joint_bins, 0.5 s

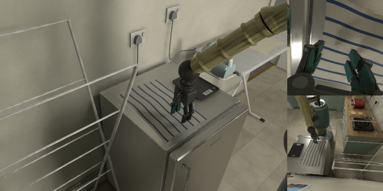R joints 170 4 -22 127 0 -41 -63, 520 -402 915, 2 0 -100, 65 -76 1, 60. Torso joints 430. Camera 642 449 1672, 5 -79 -62, -100 -9 3

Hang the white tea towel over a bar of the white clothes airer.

121 131 129 133 127 140 129 137 128
